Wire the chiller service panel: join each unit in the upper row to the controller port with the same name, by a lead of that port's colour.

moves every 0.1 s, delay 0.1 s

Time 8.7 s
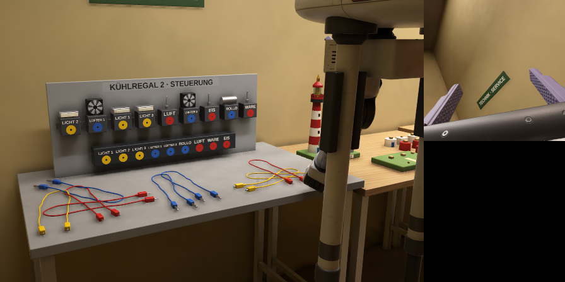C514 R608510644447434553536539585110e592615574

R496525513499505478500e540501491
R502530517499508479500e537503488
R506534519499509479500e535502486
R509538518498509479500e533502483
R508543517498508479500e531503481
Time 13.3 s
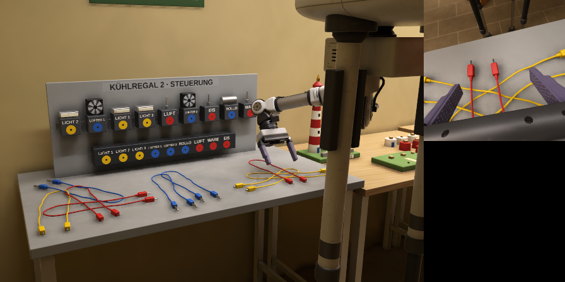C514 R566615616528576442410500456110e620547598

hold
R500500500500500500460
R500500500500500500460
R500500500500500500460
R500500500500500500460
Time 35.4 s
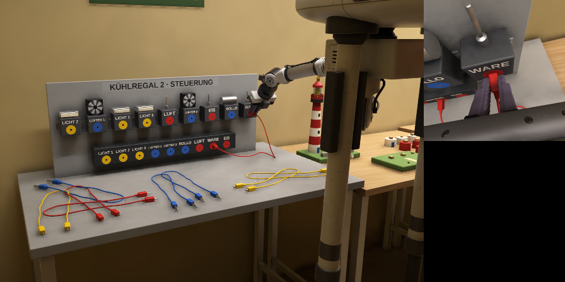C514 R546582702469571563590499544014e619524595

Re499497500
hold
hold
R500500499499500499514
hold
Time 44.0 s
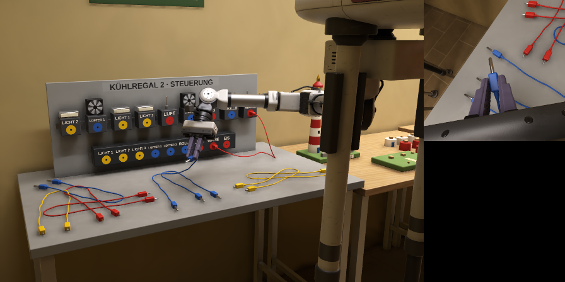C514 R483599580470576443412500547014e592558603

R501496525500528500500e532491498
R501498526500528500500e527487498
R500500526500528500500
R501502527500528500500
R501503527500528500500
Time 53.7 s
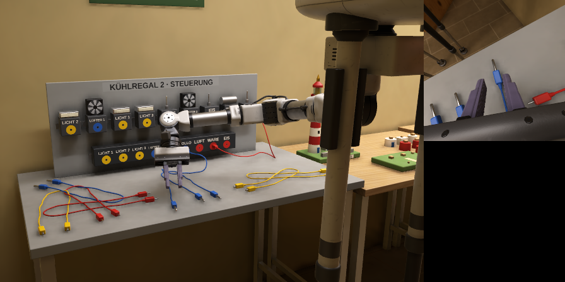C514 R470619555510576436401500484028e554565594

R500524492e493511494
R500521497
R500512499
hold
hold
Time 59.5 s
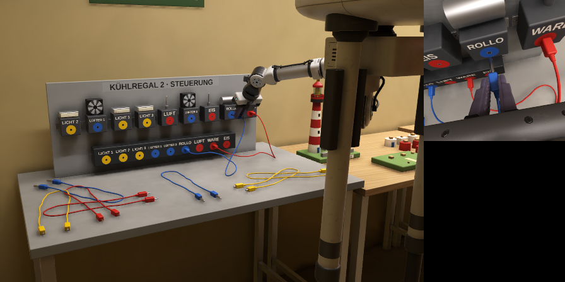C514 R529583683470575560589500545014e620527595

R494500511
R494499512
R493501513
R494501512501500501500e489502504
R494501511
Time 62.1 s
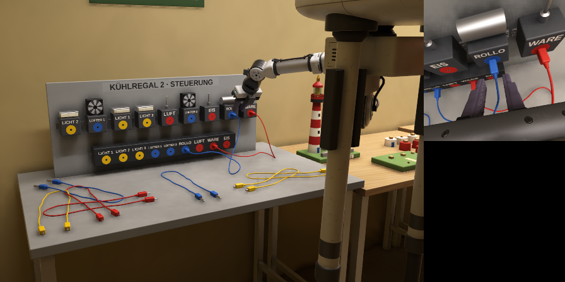C514 R530574678470575560589500545028e624520592

R511500451498485499500e538511484
R501504455499476500500
R493509463499472500500
R488511469499470500500
R485511472499470501500
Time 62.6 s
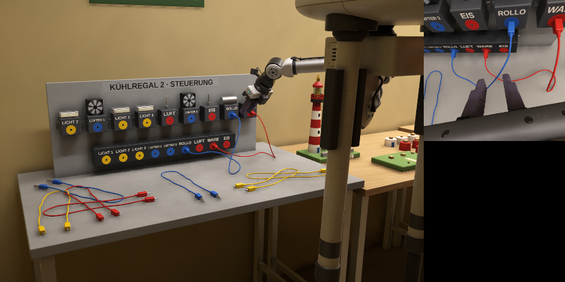C514 R533576656453577544568499573028e640529586

R486511474500470501500e504529503
R486510474500471501500e502528503
R486510474500471501500e496529506
R486511474500470500500e493529507
R487511475500470500500e488526509
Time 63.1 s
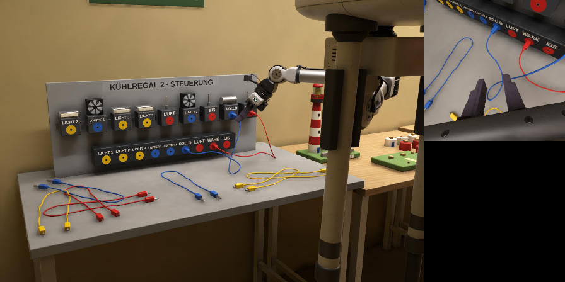C514 R526581643438576517527500596028e640541587

R487511474500470500500e486524509
R487511474500471501500e482522510
R487511474500471501500e479517511
R487511475501471500500
R487511475501471500500
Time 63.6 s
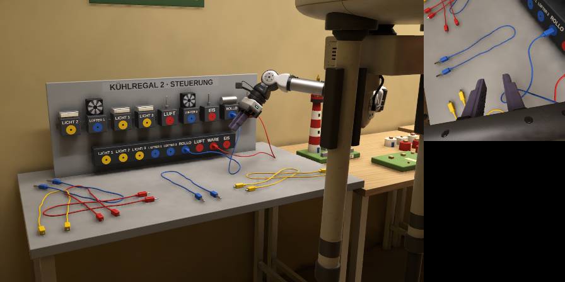C514 R518588628439576479468500595028e629555593

R488511475500471500500
R488512474500471500500e468508512
R488511474500471500500e468503511
R488511475500471500500e466503510
R488511475500471500500e464503509
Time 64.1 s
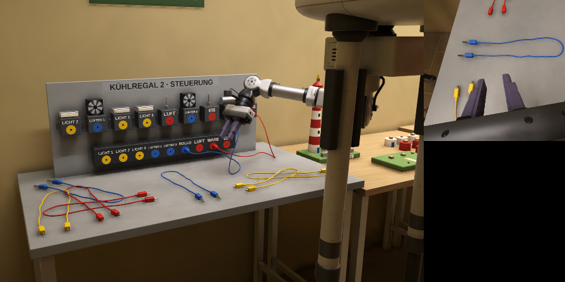C514 R512594614458577451424500565028e613559599

R488512475500471500500e464496508
R488512475500471501500e463494507
R488511476500471501500
R488511476500471500500
R488512475500471500500
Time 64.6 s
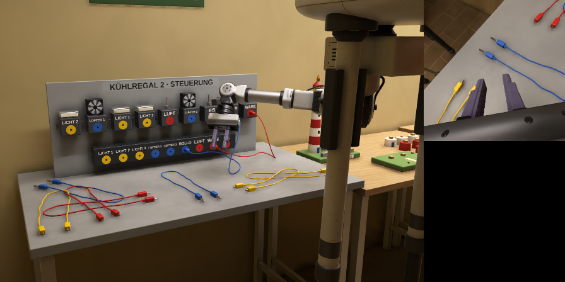C514 R506599602485576437403500522028e597558602

R488512475500471500500e459499499
R489513475500471500500e461497497
R489514474501472500500e460487497
R491518474500475500500e465486496
R495519476500479500500e475496495
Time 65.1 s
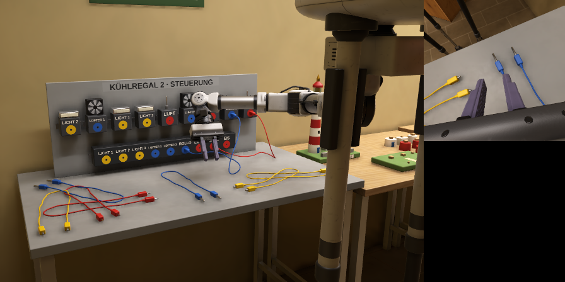C514 R499606589520576439405500470028e575557601

R500519481500487501500e488505497
R504518486
R504511493
hold
hold
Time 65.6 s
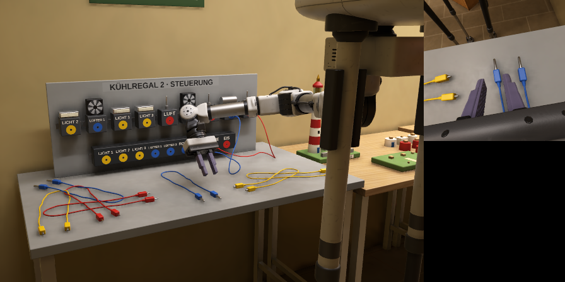C514 R499615580531577444413500451028e569558600

hold
R502510494
R505520488500501500500
R506526487500502500500
R505526490e504512499
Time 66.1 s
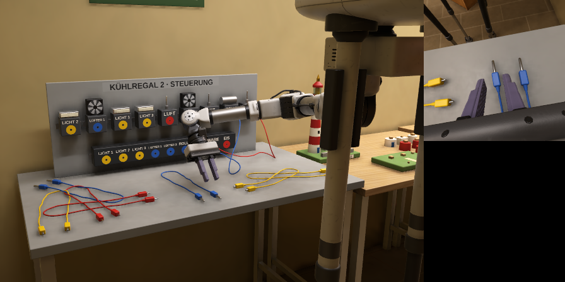C514 R500620577531577444413500451028e571560600

R502523494
R500519498
R500512500
hold
hold
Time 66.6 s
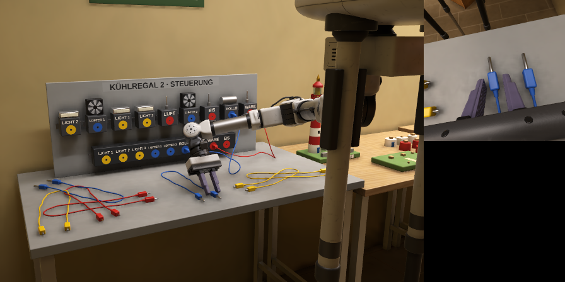C514 R501630575530577443412500452028e572566599

R500499500500500500472
hold
hold
hold
hold
hold
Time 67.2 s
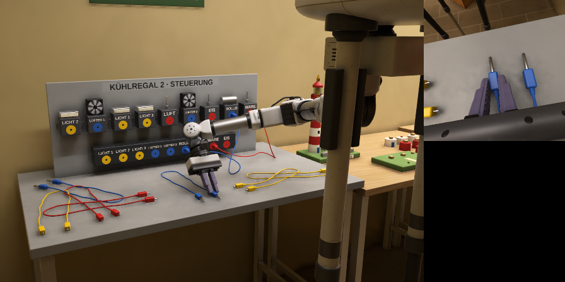C514 R501630575530577443412500452014e572566599

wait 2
R500488500
R499475501500502500500e505487503
R497466505500509500500e510483505
R495465509500517499500e517485505
R493471513499523499500e521488505
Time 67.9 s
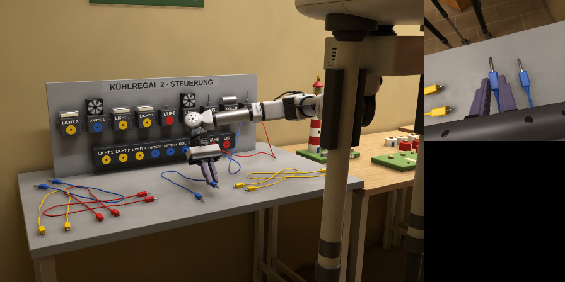C514 R501619576525577441408500460014e574562600

R492477514499526500500
R492481515499528500500
R492481515500528500500
R491483515500528499500e527493501
R491485516500528499500e525490501
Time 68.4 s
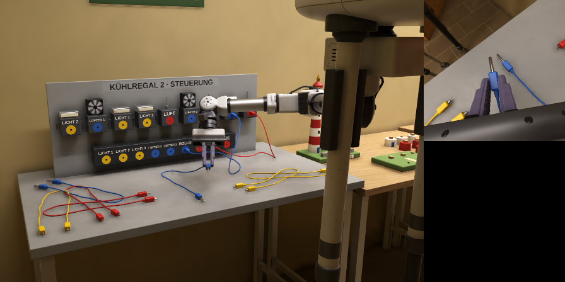C514 R496607585491576436401500513014e589557603

R491487516499528500500e525493500
R491490517499528500500e525495499
R491492517500528500500e525494498
R491494517500528500500e522493498
R490496517500528500500
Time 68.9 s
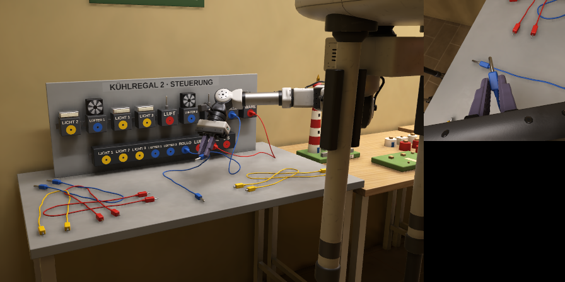C514 R491601594461576448420500561014e602553602

R491498518500527500500
R491499518500527500500e517489497
R491501519500528500500e513483498
R490503519500528500500e510478498
R490504519500528500500
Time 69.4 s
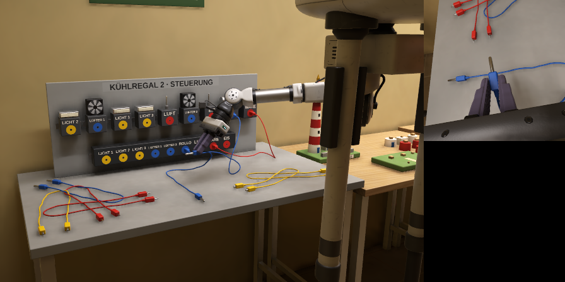C514 R486602603440576474460500592014e609546601

R490504520500529499500
R491506520500529499500
R492506519500528500500e481456497
R492507519500527500500
R492506519500526499500e475467496
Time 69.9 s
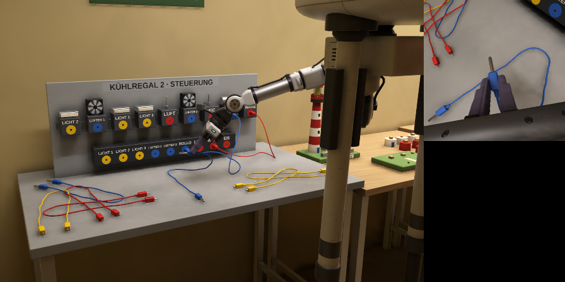C514 R482604613434575503505500600014e606531600

R492506518500526499500e482494501
R492506519500527500500e486513505
R491506521500528501500e485519506
R491505521500529500500
R491505521501529500500
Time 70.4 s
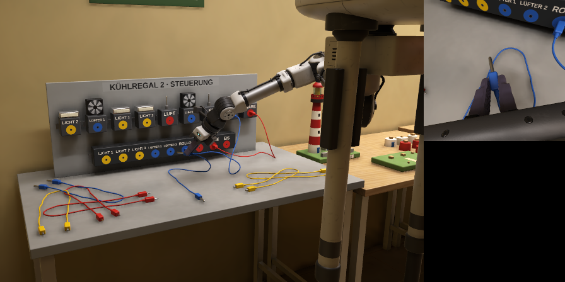C514 R477607623443575533550500587014e596528601

R491506521501529500500
R490507522501528500500e466514501
R488508525500524500500e464512499
R487509527500520499500e464511497
R487511529500514500500e471512497
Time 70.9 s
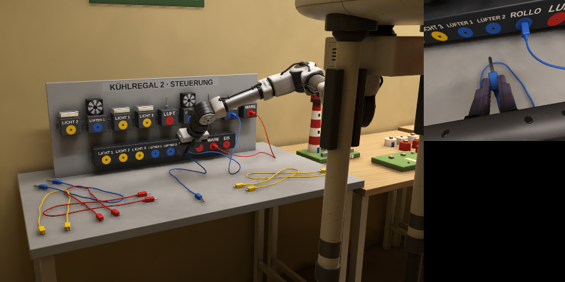C514 R472610635464575556585500553014e580536602

R486511529500507500500
R487510527
R489508522
R493504514501500500500
hold
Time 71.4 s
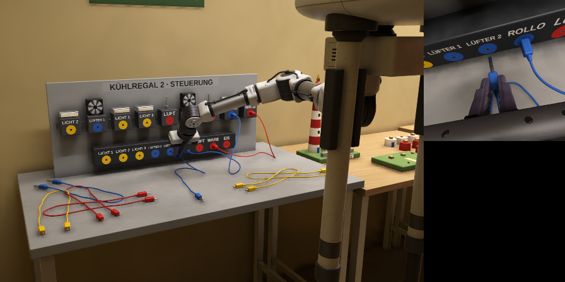C514 R465615649470575559589500545014e568543600

hold
R500500500
hold
hold
hold
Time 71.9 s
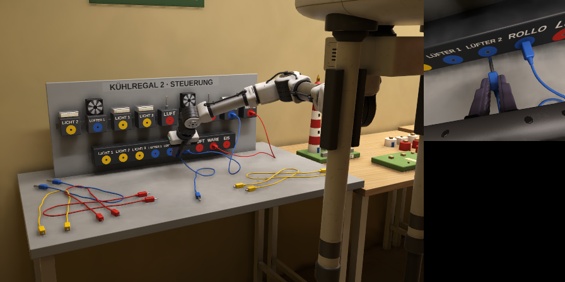C514 R465615649471575560590500544014e567544600

hold
hold
hold
R497499504
R494499508500500501500
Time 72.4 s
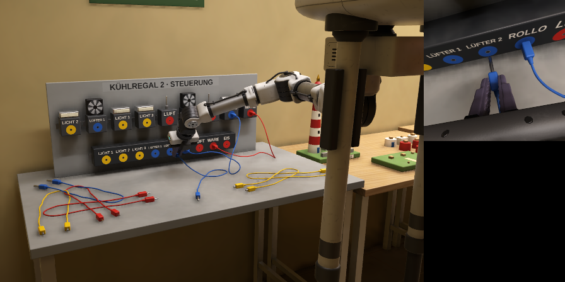C514 R464615650471575560590500544014e567544600

R493499510
R494500511e492501498
R494500511
R494500511
R493501512
